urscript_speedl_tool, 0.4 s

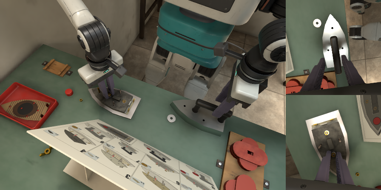R -108 541 333, 0 100 0, -75 0 -66, 15. L 256 460 243, 0 100 0, 40 0 92, 46. Base. Camera 580, 3 86 52, 100 -4 0

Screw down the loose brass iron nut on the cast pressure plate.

speedl(in_tool([0.000, 0.002, 0.000, 0.00, 0.00, -0.80]), a=5) # right
rq_move(207) # right
speedl(in_tool([0.000, 0.000, 0.000, 0.00, 0.00, 0.00]), a=5) # left
rq_move(164) # left
set_base([0.000, 0.000, 0.000])
